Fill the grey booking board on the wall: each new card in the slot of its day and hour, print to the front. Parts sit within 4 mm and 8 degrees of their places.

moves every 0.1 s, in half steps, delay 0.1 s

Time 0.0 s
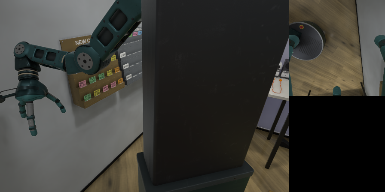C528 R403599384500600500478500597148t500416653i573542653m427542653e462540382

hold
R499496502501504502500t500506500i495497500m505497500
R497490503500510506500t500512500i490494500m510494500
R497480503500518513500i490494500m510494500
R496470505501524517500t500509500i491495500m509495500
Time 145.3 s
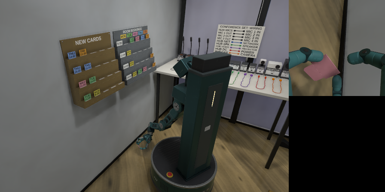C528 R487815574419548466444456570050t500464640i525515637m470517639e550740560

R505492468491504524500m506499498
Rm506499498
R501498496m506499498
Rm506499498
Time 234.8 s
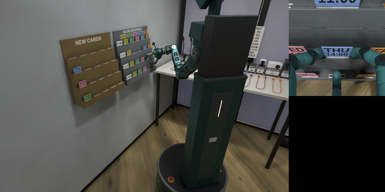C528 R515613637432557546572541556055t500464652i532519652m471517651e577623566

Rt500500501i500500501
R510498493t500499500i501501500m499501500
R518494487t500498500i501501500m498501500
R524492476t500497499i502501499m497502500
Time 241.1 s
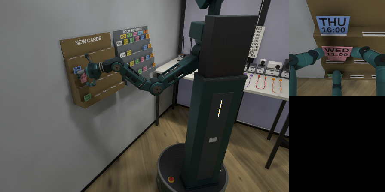C528 R416599488432557546572541556054t500464652i532519652m471517652e519613484

R563486568
R567486584
R565486592
R562486593
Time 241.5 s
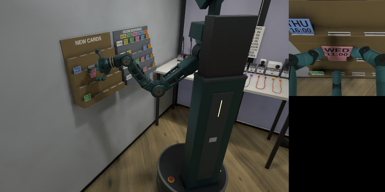C528 R429596503431557545572541556054t500464652i532519652m471517652e523620491

R560486595
R560484595
R560486595
R560484595
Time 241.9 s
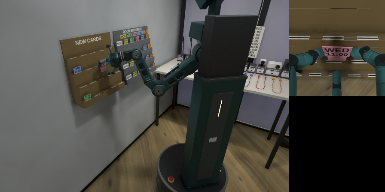C528 R441593522431557545572541556054t500464652i532519652m471517652e526624503

R560486595
R560486595
R560486595
R560484595
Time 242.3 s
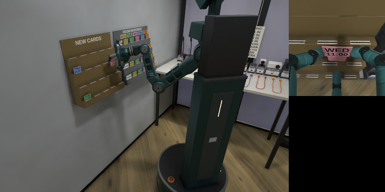C528 R453590541432557545572541556054t500464652i532519652m471517652e529626517

R560484595
R560484595
R560486595
R560484595
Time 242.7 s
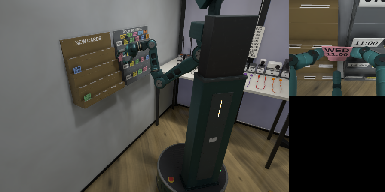C528 R465587561432557546572541556054t500464652i532519652m471517652e534625532

R560486595
R560486595
R560486595
R560484595
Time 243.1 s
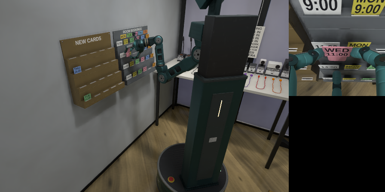C528 R478584581432557546572541556054t500464652i532519652m471517652e543622548

R560484595
R560484595
R556486595
R551486596
